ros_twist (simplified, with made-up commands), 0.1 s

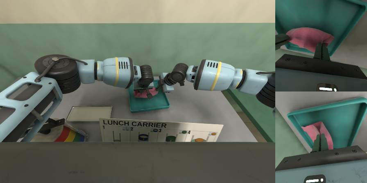R 557 -138 90, 26 32 -91, -94 -13 -32, 3. L 542 -27 90, 32 4 -95, -13 99 0, 3. Base. Head 0 52. Camera 154 0 573, 62 0 -78, 0 -100 0

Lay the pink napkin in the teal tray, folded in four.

right_twist: {linear: {x: -0.137, y: -0.024, z: -0.139}, angular: {x: -0.01, y: 0.16, z: -0.01}}
right_gripper: {position: 0.006}
left_twist: {linear: {x: -0.138, y: -0.028, z: -0.140}, angular: {x: -0.01, y: 0.19, z: -0.01}}
left_gripper: {position: 0.000}
cmd_vel: {linear: {x: 0.000, y: 0.000}, angular: {z: 0.00}}
head: {pan: 0.00, tilt: 0.00}
